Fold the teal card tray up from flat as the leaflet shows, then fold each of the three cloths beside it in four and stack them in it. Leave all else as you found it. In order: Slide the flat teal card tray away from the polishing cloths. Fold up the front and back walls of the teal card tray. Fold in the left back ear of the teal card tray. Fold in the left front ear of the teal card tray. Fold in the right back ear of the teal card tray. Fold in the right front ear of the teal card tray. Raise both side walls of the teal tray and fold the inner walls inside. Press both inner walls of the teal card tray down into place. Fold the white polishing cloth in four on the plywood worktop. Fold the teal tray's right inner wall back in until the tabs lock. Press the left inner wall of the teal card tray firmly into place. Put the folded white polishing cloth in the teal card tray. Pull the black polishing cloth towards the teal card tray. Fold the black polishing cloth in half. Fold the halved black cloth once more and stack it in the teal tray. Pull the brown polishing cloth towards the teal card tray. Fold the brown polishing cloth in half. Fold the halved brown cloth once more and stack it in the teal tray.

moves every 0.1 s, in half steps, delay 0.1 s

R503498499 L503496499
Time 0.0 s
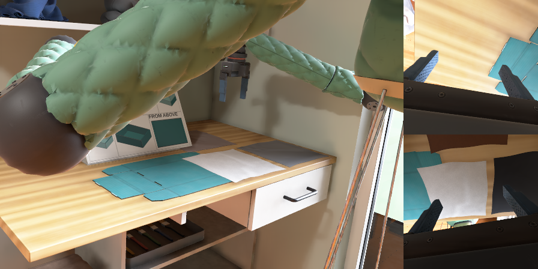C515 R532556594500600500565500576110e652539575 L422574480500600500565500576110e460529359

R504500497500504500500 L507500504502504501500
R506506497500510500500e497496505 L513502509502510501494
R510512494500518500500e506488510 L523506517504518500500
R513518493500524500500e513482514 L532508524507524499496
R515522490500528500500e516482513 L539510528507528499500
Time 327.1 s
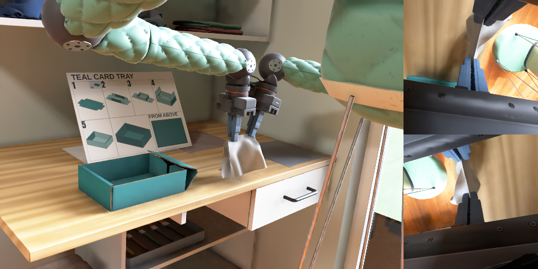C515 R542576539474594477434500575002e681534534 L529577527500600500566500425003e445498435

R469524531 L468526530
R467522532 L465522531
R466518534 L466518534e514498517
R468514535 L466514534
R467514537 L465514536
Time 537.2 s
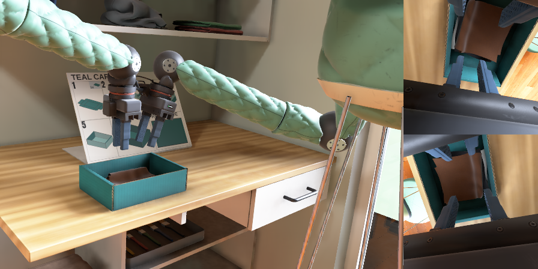C515 R468576509477595479432499574057e602561520 L454576495500600500568500426026e414481383

R539462499513500484508 L489464453500500500531
R538468502512500486500e492470539 L485472456
R534472505511500488504e498460554 L484478462498500499503
R529480505507500490500e500462550 L487484470
R522486505506500494500e498472538 L491490479500500500500
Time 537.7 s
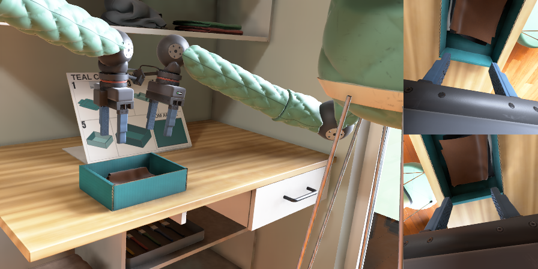C515 R477568509488599490433499574070e602555528 L450568485500600500568500426070e411474372

R514492503e496484520 L497494489
hold
L503496499
hold
R503500499
R507504504502500496500e493490510 L498504495
R511512508506500494505e492478523 L492510489499500502505
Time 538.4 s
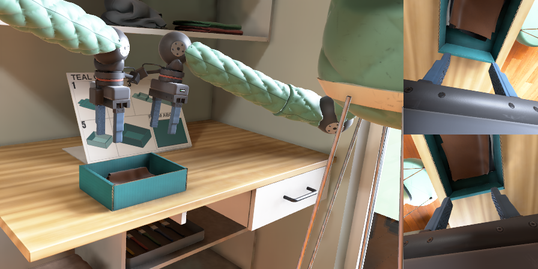C515 R479568509490599491433500574070e603550534 L449568483500600500568500426070e410473368

R514520512510500490500e492466536 L487518486496500503500
R516528513511500488508e488462539 L484524484495500504509
R517534514512500486500e486472526 L483532482495500504500
R515538510512500486500 L484538483496500507500
R511540506510500490500 L491540488497500505500
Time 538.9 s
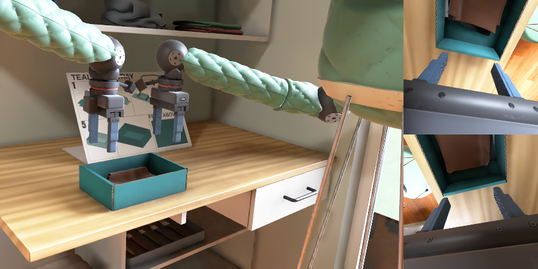C515 R482574513500600500433500574078e603544541 L445574479498600498568500426079e410475367

R506540501508498493500 L497542494498500504500
R504538500 L501538498
R503532499 L503534499
R503524499 L504526500
R502516501 L503518499
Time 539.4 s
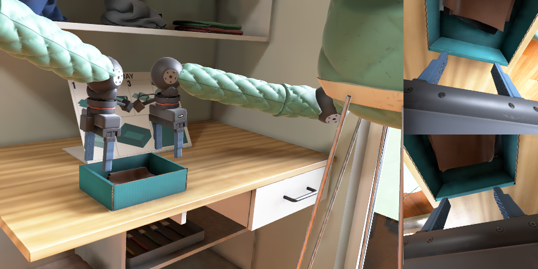C515 R483585514505600506432500573078e603545540 L443585478495600496568500426079e412480369

hold
R501500498
L503496499
hold
hold
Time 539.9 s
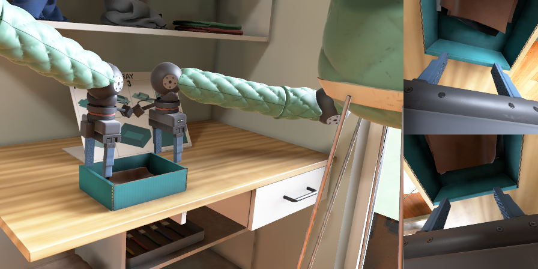C515 R483587513505600506432499573078e603545539 L443587478495600496568501426079e412482369

hold
R504502502498502499500 L503502499497500501500
R505506503497502501500 L503506499
R504510502 L503508499
R504508500 L503506499
R503504499 L504504497
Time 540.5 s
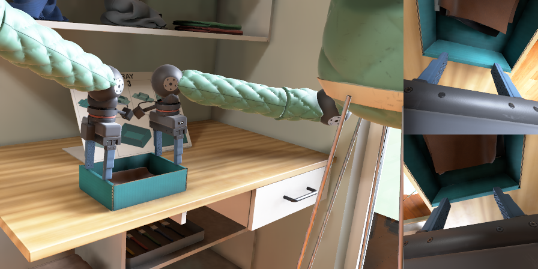C515 R483589514505600504433500574078e604546539 L444589478495600495568500426079e412483370

hold
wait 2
R503502499 L503502499
R503506499 L503506499
hold
L501506498
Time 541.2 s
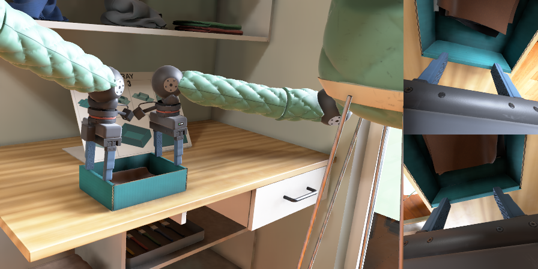C515 R483589514505600504433500574078e604546539 L444590478495600495568500426078e412483370

hold
hold
R503508499 L501508498
R503512499 L501510498
L501512498
hold
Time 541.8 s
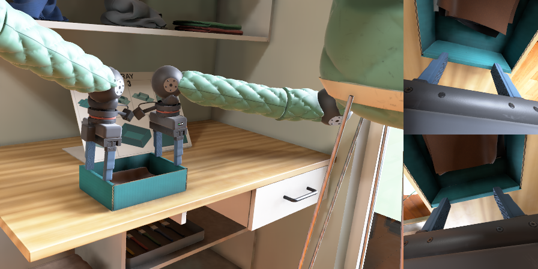C515 R483590514505600504433500574078e604546539 L444590478495600495568500426078e413483370

hold
hold
R503514499 L501514498
R503516499 L501516498
hold
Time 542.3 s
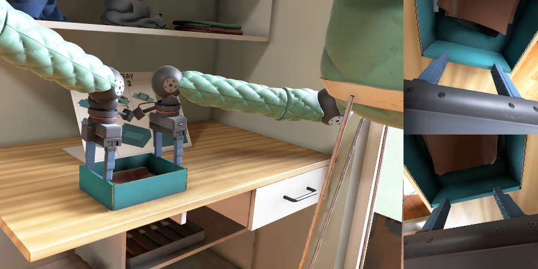C515 R483590514505600504433500574078e603546539 L444590478495600495568500426078e413483370

R504516500
hold
hold
R504518500 L499518497e503508511
R504522500 L499522497e503508511
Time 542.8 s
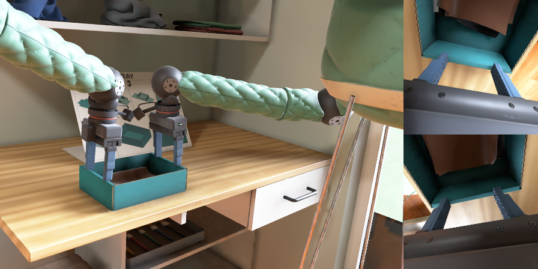C515 R483590514505600504433500574078e603546539 L444590478495600495568500426078e413483371

hold
hold
hold
R504514500 L501514498
R504508500 L501508498
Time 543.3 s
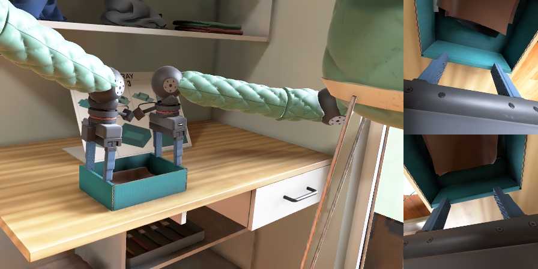C515 R483590514505600504433500574078e603546539 L444590478495600495568500426078e413483371

R504502500 L501502498
R504498500 L501498498
L501498498
R503498499500500500503
R504498500500500500503
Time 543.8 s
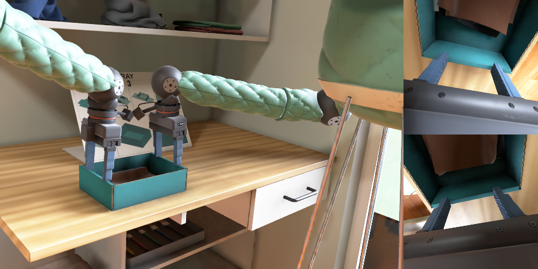C515 R483590514505600504433500574078e604546539 L444590478495600495568500426078e412483370

hold
hold
hold
R501482498 L503482499
R501466498500500500506 L503464499500500500508
R503452499499500502500 L501452498501500498500
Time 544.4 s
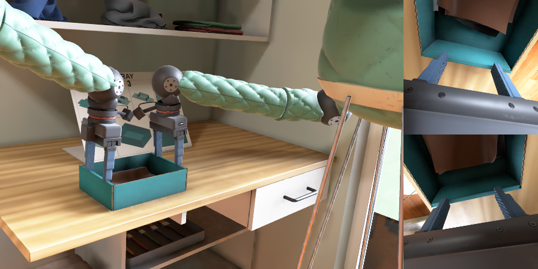C515 R484589514505600504433500574081e604546539 L444589477495600495568500426079e412482370

R505448498496500503508 L502448496503500495516
R509446500495500504500 L501446494506500494500
R511446501494500506505e501478523 L499446490506500494505e493476480
R512454502494500506500e503476524 L497454489505500496500
R510464503 L500464491
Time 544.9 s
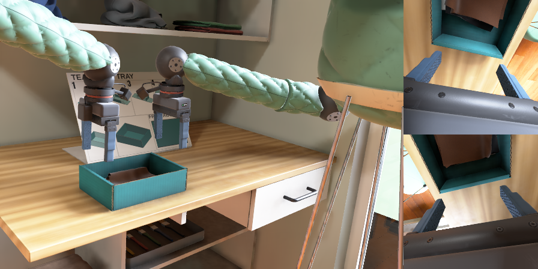C515 R485574514501600501433500574100e605541545 L443574476499600499568500426100e410474363

R507482499 L500480496501500498500
hold
R502498501
L503498499
R503498499
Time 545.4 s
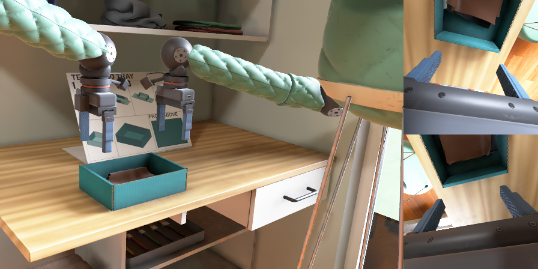C515 R486571514500600500433500574100e606540545 L443571475500600499568500426100e409473361

hold
hold
R504500500 L504498500
hold
R503498499 L503498499
hold
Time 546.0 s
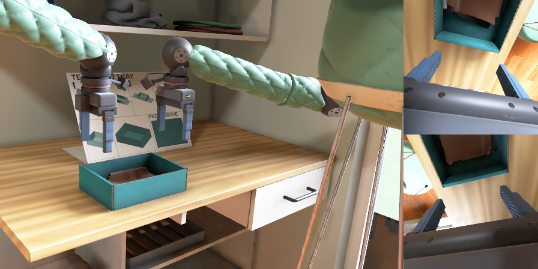C515 R486571515500600500433500574100e606540545 L443571475500600499568500426100e409473361

hold
R519488503499500502503e507480520 L506488481500500500503
R538476509499500502505e524460540 L507476463500500500505
R551466514e535460540 L508466447
R557464517500500500503 L510464439500500500503
R561464517e544468528 L507462436
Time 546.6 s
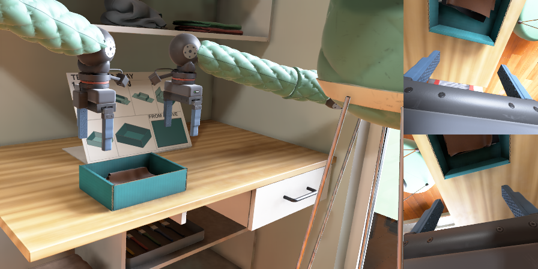C515 R492567516500600500433500574105e612534551 L444567469500600500568500426105e409471354

R558464515e542450541 L506462439
R549468515e534452534 L505468448
R538476514 L506478460
R521486507 L503488477
R508494502 L504494493
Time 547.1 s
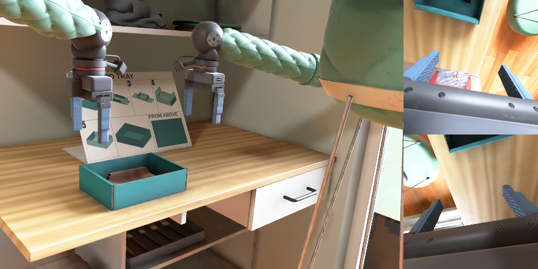C515 R506559521500600500433500574108e625524559 L445559453500600500568500426108e409466338

hold
hold
hold
hold
hold
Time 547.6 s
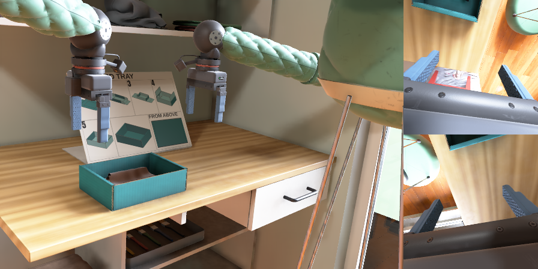C515 R506559521500600500433500574108e625524559 L445558453500600499568499426108e409466338

R503496499
hold
hold
hold
hold
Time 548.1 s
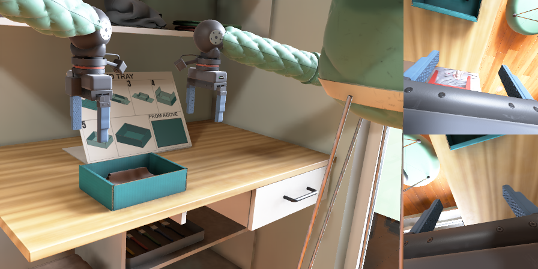C515 R506558521500600500433500574108e625524559 L445558453500600499568499426108e409466338

hold
hold
hold
hold
hold
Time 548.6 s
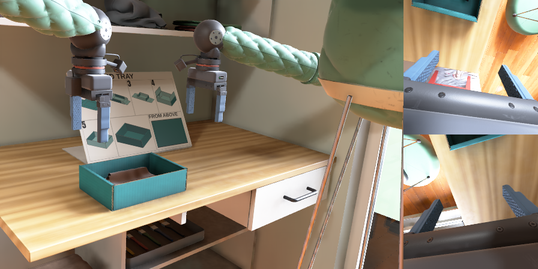C515 R506558521500600500433500574108e625524559 L445558453500600500568499426108e409466338

hold
hold
hold
hold
hold
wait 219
done
